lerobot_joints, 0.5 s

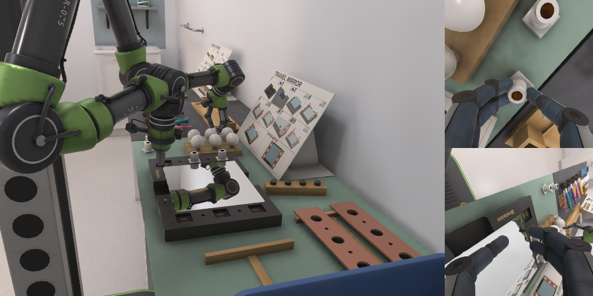R joints -44 -35 134 8 -97 -33, 197 4 131, 8 72 -69, 21 66 72, 27, tips 0 -23 145, 12 22 147, -12 22 146. L joints 17 7 86 -40 -102 -81, 455 408 42, 0 0 -100, -52 86 0, 16, tips 0 17 145, 12 -16 146, -12 -16 147. Torso joints 687. Base. Camera 92 -910 505, 26 89 -37, 96 -27 3
{"right_j1.pos": -44.2, "right_j2.pos": -35.3, "right_j3.pos": 134.1, "right_j4.pos": 8.3, "right_j5.pos": -96.6, "right_j6.pos": -32.8, "right_grip.pos": 22, "right_thumb_x.pos": 0.0, "right_thumb_y.pos": -22.6, "right_thumb_z.pos": 145.5, "right_index_x.pos": 11.5, "right_index_y.pos": 21.8, "right_index_z.pos": 146.5, "right_middle_x.pos": -11.5, "right_middle_y.pos": 21.9, "right_middle_z.pos": 146.5, "left_j1.pos": 17.1, "left_j2.pos": 7.4, "left_j3.pos": 86.3, "left_j4.pos": -39.8, "left_j5.pos": -101.8, "left_j6.pos": -81.5, "left_grip.pos": 13, "left_thumb_x.pos": 0.0, "left_thumb_y.pos": 16.7, "left_thumb_z.pos": 144.6, "left_index_x.pos": 11.5, "left_index_y.pos": -16.4, "left_index_z.pos": 146.4, "left_middle_x.pos": -11.5, "left_middle_y.pos": -16.2, "left_middle_z.pos": 147.0, "t1.pos": 686.8, "forward.pos": 0.0, "left.pos": 0.0, "turn_left.pos": 0.0}

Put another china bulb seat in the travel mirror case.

{"right_j1.pos": -44.3, "right_j2.pos": -35.4, "right_j3.pos": 134.1, "right_j4.pos": 8.3, "right_j5.pos": -96.5, "right_j6.pos": -32.8, "right_grip.pos": 22, "right_thumb_x.pos": 0.0, "right_thumb_y.pos": -23.0, "right_thumb_z.pos": 145.0, "right_index_x.pos": 11.5, "right_index_y.pos": 21.4, "right_index_z.pos": 146.5, "right_middle_x.pos": -11.5, "right_middle_y.pos": 21.7, "right_middle_z.pos": 146.5, "left_j1.pos": 10.0, "left_j2.pos": -5.0, "left_j3.pos": 117.0, "left_j4.pos": -42.1, "left_j5.pos": -105.7, "left_j6.pos": -105.6, "left_grip.pos": 1, "left_thumb_x.pos": 0.0, "left_thumb_y.pos": 3.3, "left_thumb_z.pos": 140.0, "left_index_x.pos": 11.5, "left_index_y.pos": -6.3, "left_index_z.pos": 142.4, "left_middle_x.pos": -11.5, "left_middle_y.pos": -3.0, "left_middle_z.pos": 142.0, "t1.pos": 686.8, "forward.pos": 0.0, "left.pos": 0.0, "turn_left.pos": 0.0}
